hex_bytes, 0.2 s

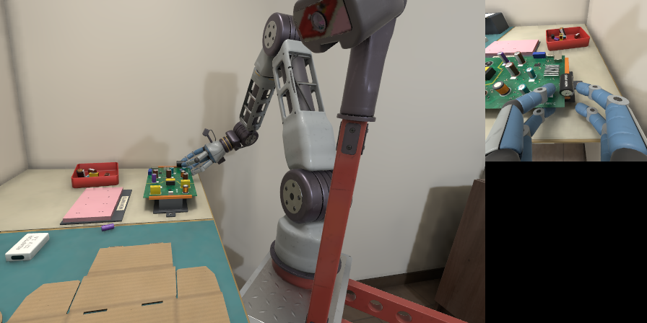R -182 286 916, -82 52 -24, -27 1 96, 30, tips 18 -23 146, 18 23 146, -18 23 147, -18 -26 147. Base. Camera 1129, 2 26 96, 100 -8 0

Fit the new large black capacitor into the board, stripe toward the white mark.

7F080C8017EF96780AC1A80080080080080080080080C8058008377EC800800800
